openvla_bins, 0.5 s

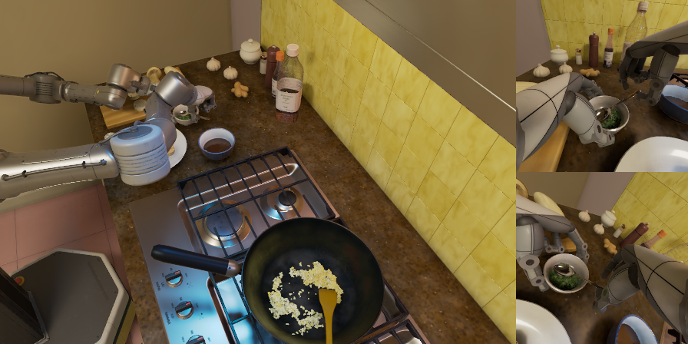R -188 -191 1281, 1 60 80, 50 -70 51, 12, tips 16 31 122, 18 72 124, 7 47 80, -11 44 71. L -252 -205 1330, 51 80 31, -72 59 -36, 76, tips 11 -5 134, 26 -100 136, 6 -94 135, -11 -47 60. Camera 1814, 1 -65 -76

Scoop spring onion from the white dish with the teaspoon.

129 135 137 128 128 128 28 128 128 128 128 128 128 128 128 128 128 128 128 128 128 128 128 128 128 149 128 128 128 128 129 129 128 128 128 128 128 128
